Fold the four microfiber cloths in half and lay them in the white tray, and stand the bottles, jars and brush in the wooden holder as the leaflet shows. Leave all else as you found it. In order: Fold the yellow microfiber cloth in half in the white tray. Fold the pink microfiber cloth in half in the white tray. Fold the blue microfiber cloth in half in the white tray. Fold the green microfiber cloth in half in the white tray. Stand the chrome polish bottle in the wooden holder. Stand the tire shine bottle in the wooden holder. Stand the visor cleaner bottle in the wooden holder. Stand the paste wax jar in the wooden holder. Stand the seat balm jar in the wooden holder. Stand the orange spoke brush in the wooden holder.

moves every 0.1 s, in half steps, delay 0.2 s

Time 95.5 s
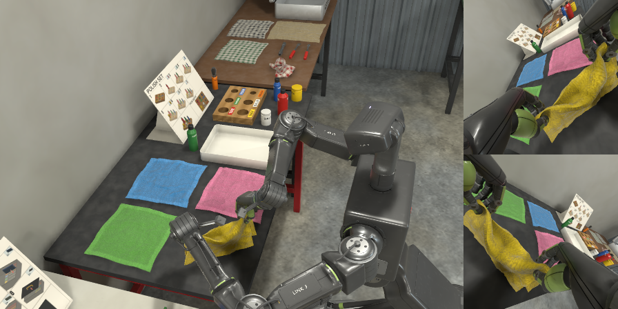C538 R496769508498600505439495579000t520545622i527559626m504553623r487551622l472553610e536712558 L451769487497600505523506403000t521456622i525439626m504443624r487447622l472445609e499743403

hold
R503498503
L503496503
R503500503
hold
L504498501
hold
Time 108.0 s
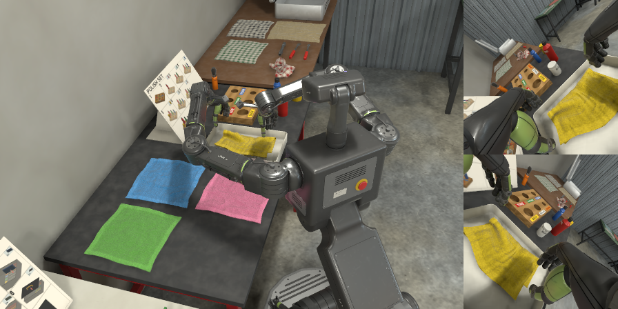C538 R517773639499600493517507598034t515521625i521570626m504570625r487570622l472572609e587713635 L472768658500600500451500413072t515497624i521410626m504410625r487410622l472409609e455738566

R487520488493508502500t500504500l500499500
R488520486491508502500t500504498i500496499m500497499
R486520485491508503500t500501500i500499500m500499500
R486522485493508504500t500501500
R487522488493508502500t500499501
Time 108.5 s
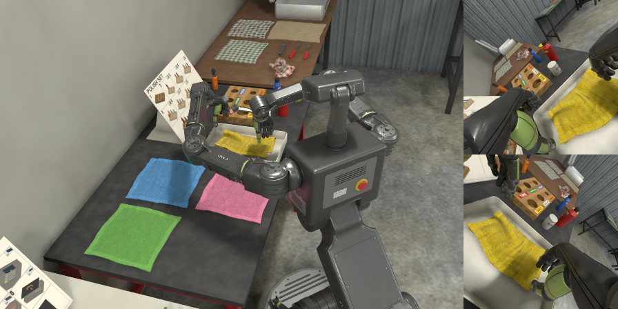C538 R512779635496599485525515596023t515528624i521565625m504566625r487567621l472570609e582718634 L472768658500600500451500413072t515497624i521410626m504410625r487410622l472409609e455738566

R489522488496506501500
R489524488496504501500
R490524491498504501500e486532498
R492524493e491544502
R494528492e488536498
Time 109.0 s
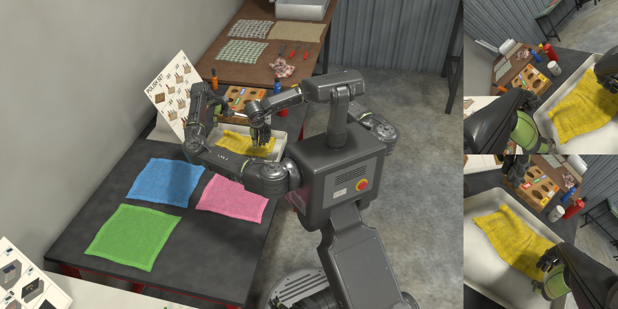C538 R508786632494598481530520593025t515527625i521566625m504567625r487567621l472570609e577724633 L472768658500600500451500413072t515497624i521410626m504410625r487410622l472409609e455738566

R493528494e490532497
R493526494e492538498
R495520494e492532498 L502496499
R497514495
R501506498
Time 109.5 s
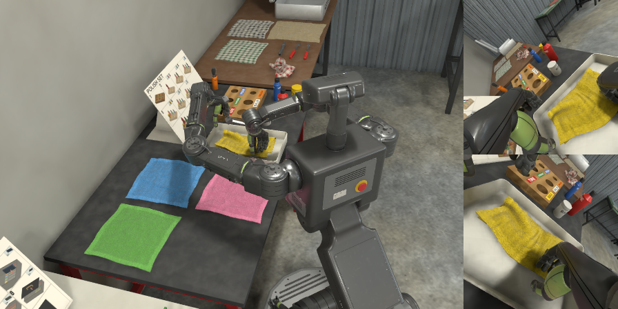C538 R506794631494598481530520593025t515527625i521566625m504567625r487567621l472570609e575733633 L472768658500600500451500413072t515497624i521410626m504410625r487410622l472409609e455739566

R502502499
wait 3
R502498499
R502500499
hold
R502500499
hold
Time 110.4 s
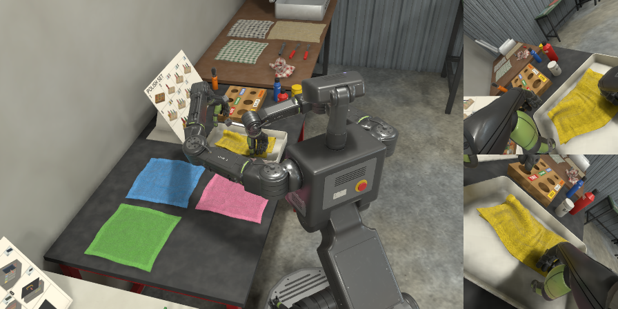C538 R505795630494598481530520593025t515527625i521566625m504567625r487567621l472570609e575734633 L472768658500600500451500413072t515497624i521410626m504410625r487410622l472409609e455739566

R502500499
hold
R502500501
hold
R502500499
R502500499
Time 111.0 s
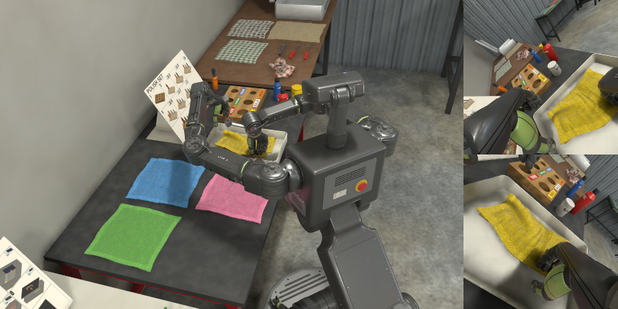C538 R505796630494598481530520593024t515527625i521566625m504567625r487567621l472570609e575735633 L472767658500600500451500413072t515497624i521410626m504410625r487410622l472409609e455739566

R504500501i501501500
R505500506
R506500508
R505498510i500503500
R505500510
R507500511m500502501
R507498511i500503501
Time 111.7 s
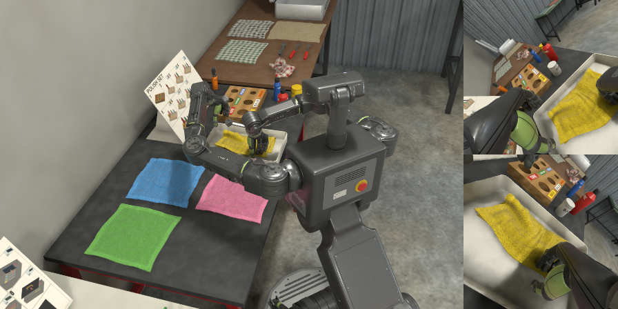C538 R506796632494598481530520593024t515527625i521565625m504566625r487567621l472570609e576735633 L472768658500600500451500413072t515497624i521410626m504410625r487410622l472409609e455739566

R507498511
R505500510i500504502m500503501
R505500510
R505500510
R505500510i500506501
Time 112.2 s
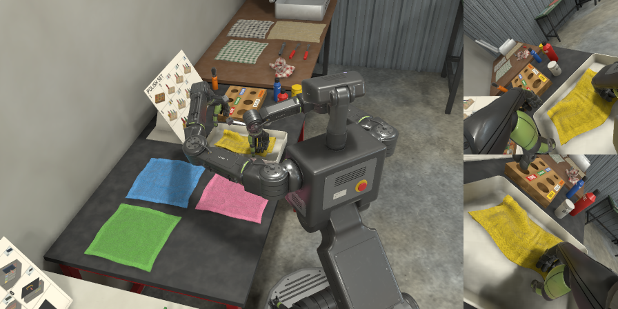C538 R507796635494598481530520593023t515527625i521565625m504566625r487567621l472570609e577735634 L472767658500600500451500413072t515497624i521410626m504410625r487410622l472409609e455739566

R505500510
R507500511
R506500508i500506501
Ri500506501m500503501
Ri501507501
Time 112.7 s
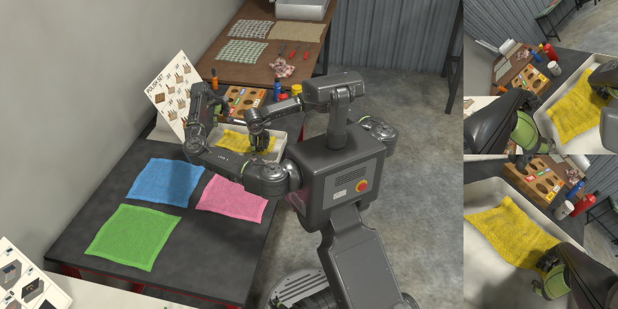C538 R507796637494598481530520593024t515527625i521565625m504566625r487567621l472570609e578734635 L472768658500600500451500413072t515497624i521410626m504410625r487410622l472409609e455739566

hold
Rm500503500
R504498501 L502498499
R504492501 L501498496
R502484501 L500498494
R503474497i500503500m500499500 L499498489
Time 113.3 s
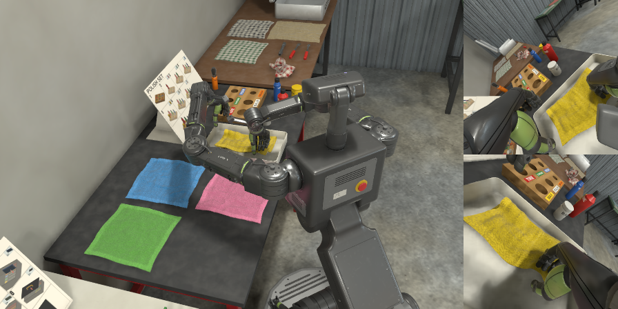C538 R508795638494598481530520593027t515527625i521569626m504569625r487567621l472570609e578734635 L472768658500600500451500413072t515497624i521410626m504410625r487410622l472409609e455739566

R505468491502498501500t500488500i499512499m500510500r500511500l500512500 L497498482
R508464488504496499500t500477500i499520499m500520500r500524500l499520500 L496500478
R509460484509494498500i500517500m500520500l500519499 L495502474
R513460479511490497500i500509500l501510499 L494504471
R514460473511488497500l501504498e501464496 L493508467
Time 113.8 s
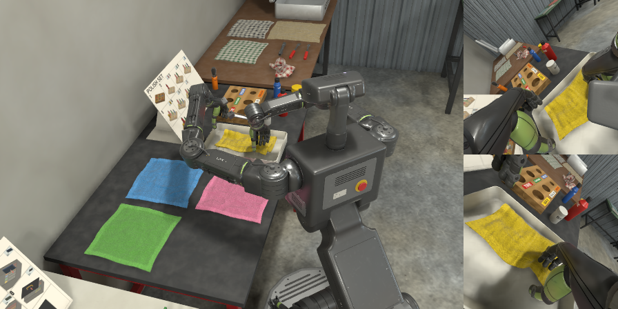C538 R509787636495599484527516595063t515509625i521589626m504586626r487587622l471588610e579729635 L471768653500600500451500413072t515497624i521410626m504410625r487410622l472409609e452740561

R517462470511488497500e502450492 L492510464
R521462465513486498500t500499500e503450490 L491510460
R521464458511484497500l501499501e503454489 L490516455
R520466462511486499500e502456488 L491512462
R517474472509490498500e502462488 L494510471
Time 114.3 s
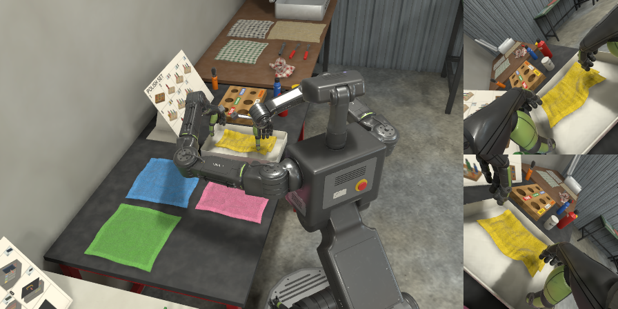C538 R513777628499600496515505599072t515503625i521590626m504590625r487591621l472592608e580717633 L468772643500600500451500413072t515497624i521410626m504410625r487410622l472409609e447742551

R511484483504494499500l500501500e501472490 L497506480499502502500
Re499490496
hold
hold
hold
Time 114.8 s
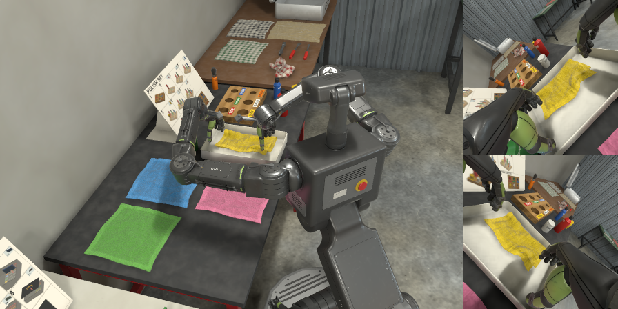C538 R515774624499600500510500599072t515503625i521590626m504590625r487591621l473592608e580711631 L466774639499600500450500413072t515497624i521410626m504410625r487410622l472409609e445743547

B497502500
B488506500
B475512501
B463518501
B453523501
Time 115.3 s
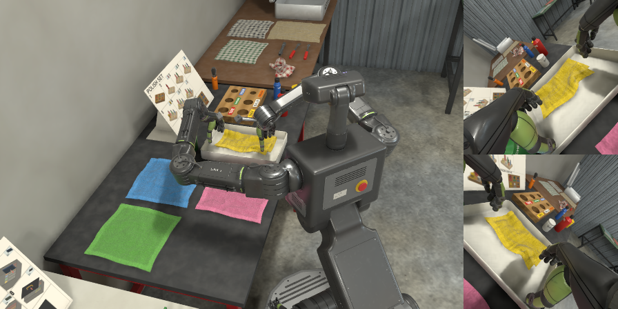C538 R515774619500600499510501599072t515503625i521590626m504590625r487591621l473591608e580711625 L466774634500600499450499413072t515497624i521410626m504410625r487410622l472409609e445743541

B448526502
B447527502
B449526501
B455522501
B464518501
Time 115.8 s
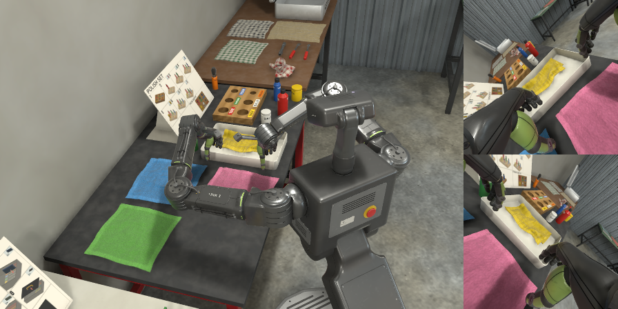C538 R514774586500600500510500600072t515503625i521590626m504590625r487591621l473591608e579711595 L465773601500600500451500413072t515497624i521410626m504410625r487410622l472409609e444743510

B475512501
B488506500
hold
hold
hold
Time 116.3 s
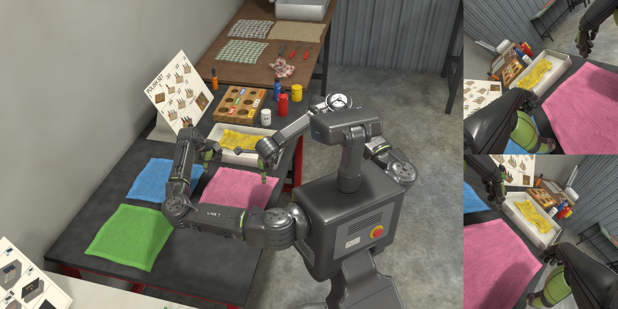C538 R514773573499600500509500600072t515503625i521590626m504590625r487591621l473591608e579711582 L465773588499600500451500413072t515497624i521410626m504410625r487410622l472409609e445743497

hold
hold
hold
hold
hold
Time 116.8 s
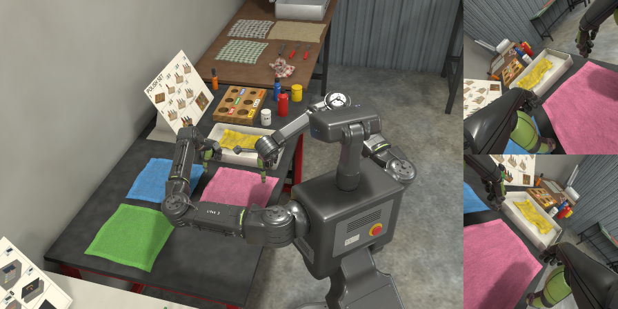C538 R514774574500600500509500600072t515503625i521590626m504590625r487591621l473591608e579711582 L465773589500600500451500413072t515497624i521410626m504410625r487410622l472409609e444743497

hold
R500506494500502500500 L501506496
R498516487501506502500e485528502 L500516492501498498500
R495528482501510504500e479544502 L498528487499498498500
R492536479501512504500e472542496 L496536486497498497500
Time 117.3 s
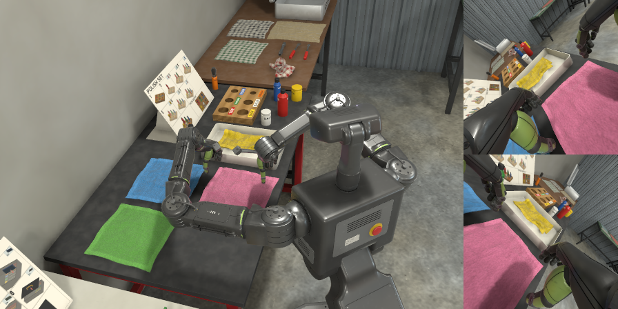C538 R513776573499600500512500599072t515503625i521590626m504590625r487591621l473591608e577713582 L465775588500600500451500413072t515497624i521410626m504410625r487410622l472409609e444744496

R490540476501514504500e469536491 L496540486497496495500
R492538477501514504500e471542491 L498540487499496496500
R494538479501512502500e478550496 L499538489
R494534484501508502500e481542494 L498534491499498498500
R497530489501506502500e485528493 L500530494
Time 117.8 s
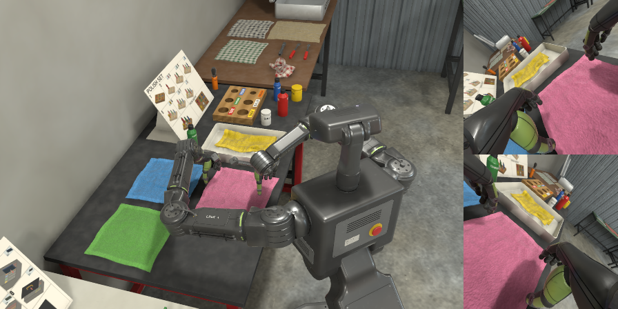C538 R510787568496600501523500597072t515503625i521590626m504590625r487591621l473591608e570725581 L463787585503600498453500411072t515497624i521410626m504410625r487410622l472409609e443749491

R500528494e489522495 L501526496
R501526496e494522498 L503526497
R502522499e498528501 L502522499
R502518499e499530502 L502518499
R502512499e501526502 L502512499
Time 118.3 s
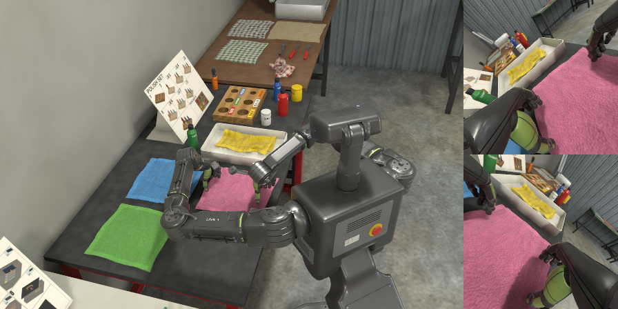C538 R509795566495600502526500597072t515503625i521590626m504590625r487591621l473591608e568732580 L463794584505600498454500411072t515497624i521410626m504410625r487410622l472409609e443752490

L502506499
R504500499
L502498499
hold
hold
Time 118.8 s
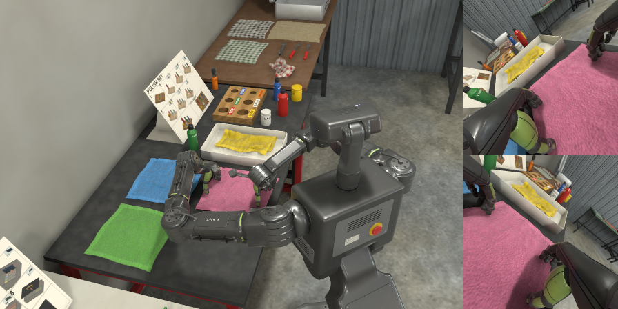C538 R510797566495600502526500597072t515503625i521590626m504590625r487591621l473591608e568736580 L463797584505600498454500411072t515497624i521410626m504410625r487410622l472409609e444752490

R502500501 L502500499
R502502501 L502502499
R502504499 L502504499
R501504498 L502504499
R501504498 L504504499
R502504499t500503500m500499500r500495500l500496501 L504504499
R502504499t500507500i500497500m500498500 L502506499
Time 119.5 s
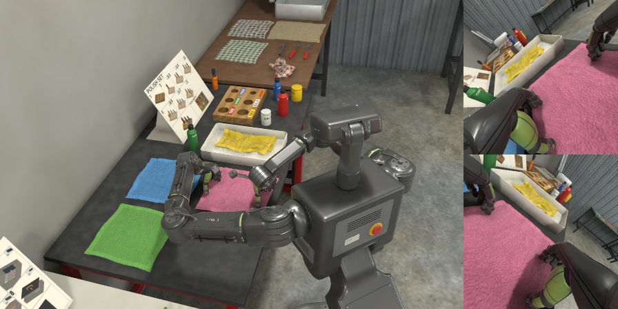C538 R510798566495600502526499597072t515503625i521590626m504591625r487591621l473591608e568736580 L463798584505600498454500411072t515497624i521410626m504410625r487410622l472409609e444753490

Rt501511500i500496500m500497500 L502506499
Ri500496500m500496500r500498500 L502506499
Rt500510500i500496500m500494500r500497500l499501499 Lm500500501r500504500l500502501
Rt500509500i500496500r500496500l499501499 Lt501491500i500504500m500502500r500506500l500504501
Rt500506500i500497500l499500499 Lt501483500i500508500m500505500
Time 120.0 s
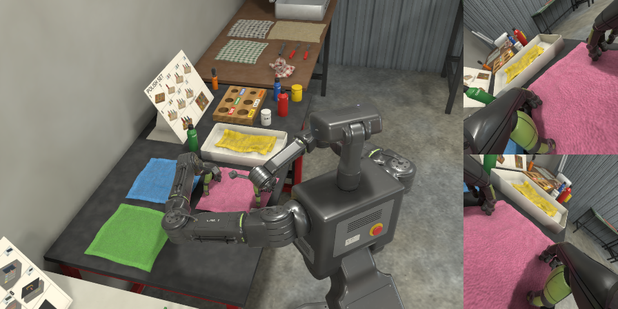C538 R510798566495600502526499597065t515508625i521587626m504591625r487586621l474584611e568736580 L463798584504600498454501411072t515497624i521410626m504410625r487410622l472409609e444753490

Rt500503500i500499500m500494500r500497500l499501498 Lt501477499i500511500m500506500
Rl499501498 L502506499t501474498i500512500m500509500r500502500l500502500
Rt500501500m500495500r501500500l499503499 Li500510499m500510499r500504500l500504500
Rt500500499m500499500r500503500l499505499 Lt501486498m500509500r500506500
Rt500507500i500497500m500498500r501500500l500501500 Lt500498499i500502499m500505500r500503500l500501500
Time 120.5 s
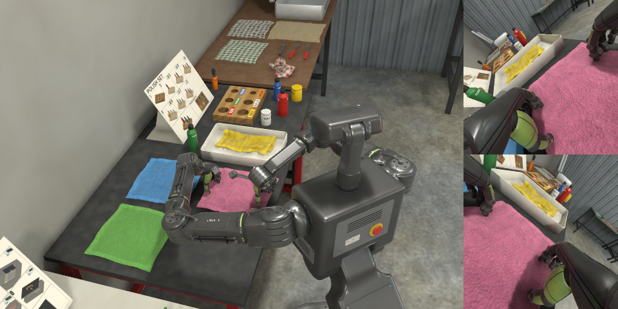C538 R510798566495600502526499597062t515510625i521585626m504589625r487582621l473582610e568736580 L463798584504600498454500411048t515481624i521421626m504414625r487416622l473414610e444753490

Rt501515499i500493500m500496500r500499500 L501504496t500510501i500496501m500501501r500499500l500498500
R501504498t501520498i500490499m500494500l500498500 Lt499516502i500492501m500498501r500495500l500497499
Rt501516498i500492499r500498500l500498500 Lt499517501l500497499
R502504499t500509499m500493500r500495500l500495500 Lt500516501i500493500
R503504497498500501500t500501500i500498500m500492500r500493500l500494500 Lt500515500l500499500
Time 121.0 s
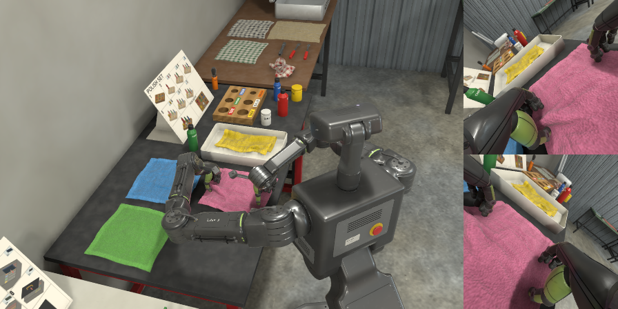C538 R509798566495600502526499597047t515520624i521578625m504588625r488582622l472583610e568736580 L463798584505600499454501411047t515480624i521419626m504417625r487417622l473415609e444753490

Rt499498501l500494500 Lt500513499i500496499m501498500
Rt499497500r500496500 Lt500512499
Rt499496500i500501500 Lm501497500
Ri500501500 Lt500500501i500503500m500500501r500502500l500502500
R502504494t500495501i500502500r500501500l500501500 L501506496t500487500i500508500m500503500r500506500l500506500
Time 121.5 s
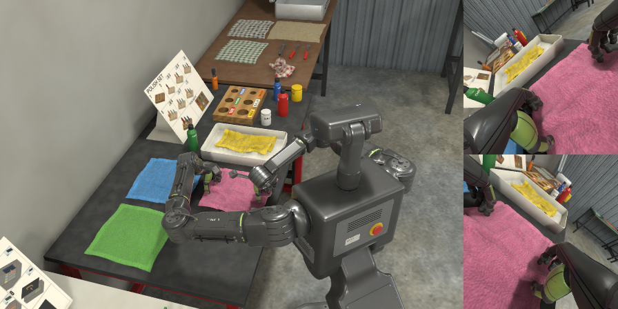C538 R510798567495600502526499597041t516524623i521575625m504586625r488574622l472576610e568736580 L463798585505600498454501411063t515494624i521413625m504417625r487415622l472413609e444753490

Rt500492501i500504500m500495500r500505500l500505500 Lt501472498i500515500m500507500l500505500
Rt500491501i500506500r500508500l500508500 Lt502461492i499519498m500510498
Rt500491500 Li499516498m500513499r500504500l500504500
Rt500491500 Lt502482495i500511498m500513499r500509500l500509500
Rt500494500i500499500m500492500r499500500l500499499 Lt500500501m500511500r500510500l500510500
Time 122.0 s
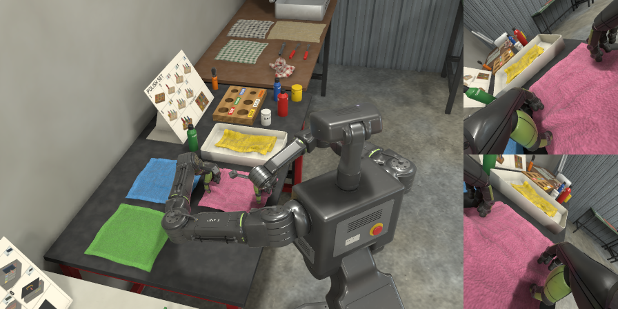C538 R510798567495600502526499597050t515518624i521579625m504586625r488580622l472582610e568736580 L463799584505600498454501411027t516467621i521429624m504421624r487421622l472419609e444754490

Rt499495501m500491501r500499500 Lt499510504i500498501m500506500r500505500l500504500
Rt500505500i500498500m500498500r500496500l500496500 Lt498520505i500489502m500499500r500495500l500495500
Rt500512499i500495500m500497500l500498500 Lt498524504i500484502m500494500r500490500l500490500
Rt501519497i500492499m500496499 Lt499520503m500494501r500491500
Rt501518497i500492499m500494499l500499500 Lt500515502i501490501m500494501l500495500
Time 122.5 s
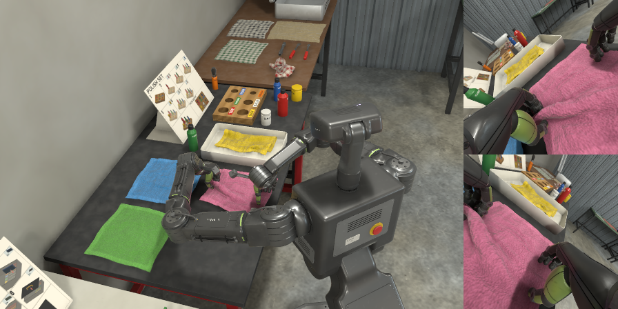C538 R510798567495600502526499597054t515514624i521579625m504586625r488579622l472581609e568736580 L463799585505600499454501411027t516470622i521431624m504425624r487427622l472424609e444754490

Rt501510499i500495500m500493500r500498500l500498500 Lt500514501i501492500
Rt500501501i500499501m500492500r500496500l500496500 Lt500513501i501494501m499495501
Rt499496501r500495500l500496500 Lt500513500i500496500
Rt499495501r500496500l500496500 Lt500513500
Rm500492500r500497500l500497500 Lt500505501i500503500m500499501r500502500l500502500
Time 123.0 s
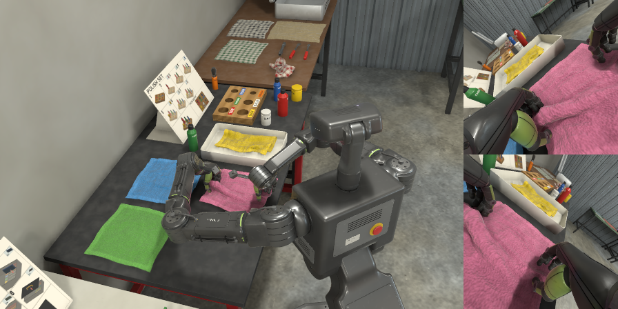C538 R510798567495600502526499597033t516530623i521571625m504586625r488575622l472577609e568736580 L463798585505600498454501411048t515483624i522418625m504421625r487420622l472417609e444753490

Rt500495501i500502500r499500500l500499500 Lt500493500m500501500r500504500l500505500
Rt500492501i500505500r500504500l500504500 Lt501481498i499508500m500503500
Rt500490501i500506500r500506500l500506500 Lt502471494i499512498m500506499
Rt499490501i500506500m500492500 L501506498t502471494i499512499m500507499
Rt499492501m500490500 Lt501485497i500508499m500509499r500504500l500504500
